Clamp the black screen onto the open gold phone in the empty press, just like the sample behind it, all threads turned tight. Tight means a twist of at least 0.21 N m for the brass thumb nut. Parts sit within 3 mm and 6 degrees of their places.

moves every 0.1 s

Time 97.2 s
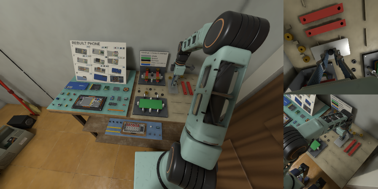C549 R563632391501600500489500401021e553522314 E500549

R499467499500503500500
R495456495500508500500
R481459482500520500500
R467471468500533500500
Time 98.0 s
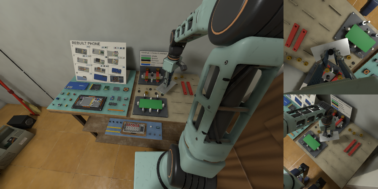C549 R541612370501600501424502435021e538505290 E500549

R455500456499541501500
R455500456499541501500
R457506458499539501500
R462513462499536501500
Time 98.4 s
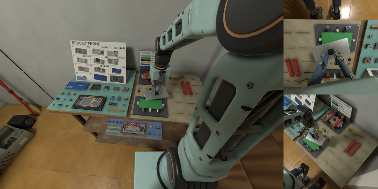C549 R522614352501600501401501490021e532501276 E500549

R477521478499523500500
R492524492499510500500
R499518499
R500509500
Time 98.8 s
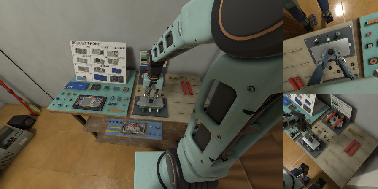C549 R516623345501600500401501511021e530501276 E500549

R500502500
hold
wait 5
R500501500
R500503500
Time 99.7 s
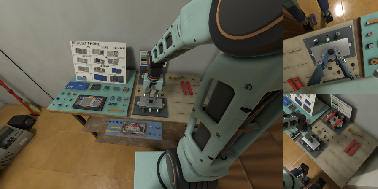C549 R516624346501600500401501511021e530501277 E500549

R500505500
R500506500
R500505500
R500502500
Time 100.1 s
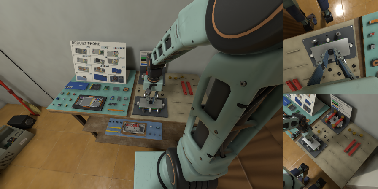C549 R516626346501600500401501511021e530502279 E500549

hold
R500500500
hold
hold
R500500500500500500510
R500500500500500500509
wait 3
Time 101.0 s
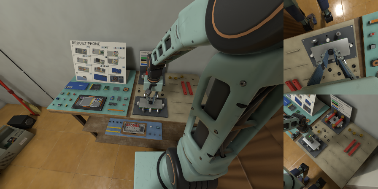C549 R516626346500600500401500511021e530502279 E500549

hold
hold
hold
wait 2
R500494500
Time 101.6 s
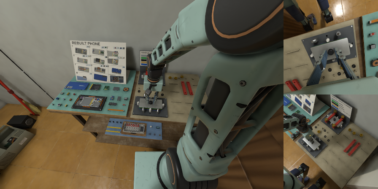C549 R516626346500600500401500511030e530502279 E500549

R502487501
R511480505
R523479512
R536484519
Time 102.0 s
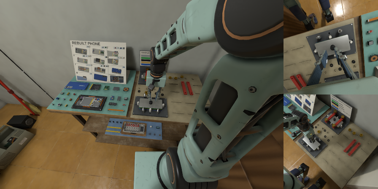C549 R521619348500600500401500511030e531501276 E500549

R545491523
R549497525
R550499526
R550500526
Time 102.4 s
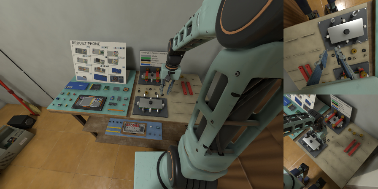C549 R541616358500600500401500511030e535503283 E500549

R550500527
R549500526
R550500526
R550501526e522514524
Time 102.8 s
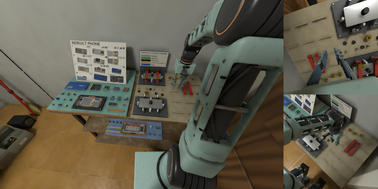C549 R563616369500600499401500511030e542507294 E500549

R550501526
R550503526
R548507525
R544516524
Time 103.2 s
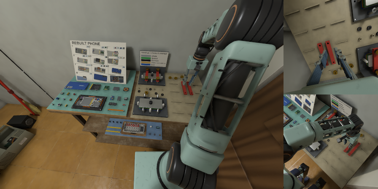C549 R584617380500600499401500511030e553516305 E500549

R538525520
R524529513
R510525506
R502516502
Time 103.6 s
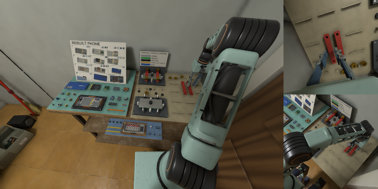C549 R595627385500600499401500511030e560525314 E500549

R500508500
R500502500
hold
hold
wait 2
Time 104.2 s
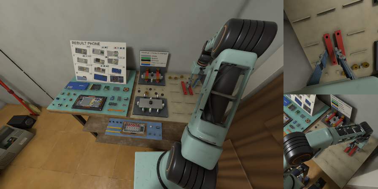C549 R596630386500600500401501511030e560525314 E500549

R500504500
R500508500
R500510500
R500508500
